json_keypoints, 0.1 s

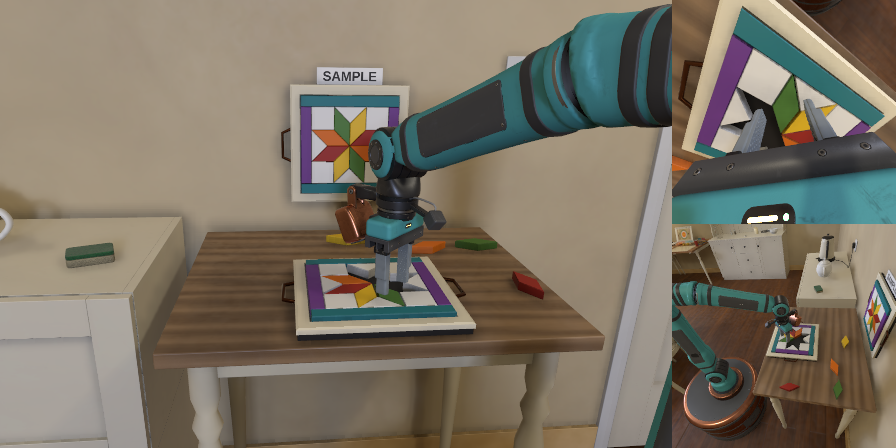R 562 -8 58, 0 0 -100, -45 89 0, 54. Base. Camera -121 414 424, 86 -39 -31, -41 -91 1
{"arm": {"points": [562.2, -8.2, 178.5, 578.4, -41.0, 58.3, 545.2, 25.1, 58.6]}, "base": [0.0, 0.0, 0.000]}

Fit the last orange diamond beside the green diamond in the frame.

{"arm": {"points": [586.3, -32.1, 190.4, 604.7, -63.7, 70.3, 566.9, -0.1, 70.6]}}
